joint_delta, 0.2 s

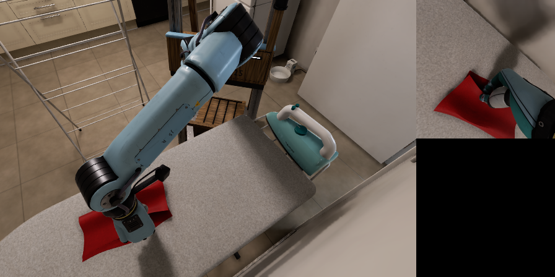R joints -33 52 -58 85 -126 -66 103, 854 -52 902, -37 -33 -87, 64 58 -50, 0, tips 15 42 124, 18 54 126, 6 45 65, -10 43 57, -22 41 52. Torso joints 552. Camera 972 154 1484, -57 -13 -81, -23 97 0

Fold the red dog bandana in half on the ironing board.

R501502499494499497504500t500498500i499499499m500500506r500498504l501498505
